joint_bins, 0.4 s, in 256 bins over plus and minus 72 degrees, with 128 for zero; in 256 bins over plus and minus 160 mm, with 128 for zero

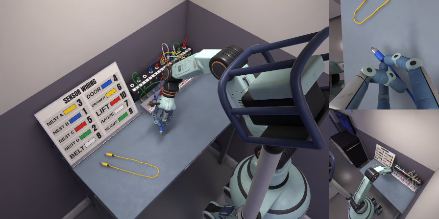R joints 0 35 99 38 61 14, 448 135 91, -22 54 -81, 71 -48 -51, 15, tips 0 28 101, 8 4 144, -9 4 143. Torso joints 287. Base. Camera -89 673 1240, 41 -43 -80, -72 -70 0

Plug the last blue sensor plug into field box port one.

132 119 126 138 115 90 0 128 128 128 128 128 128 128 128 128 128 128 128 128
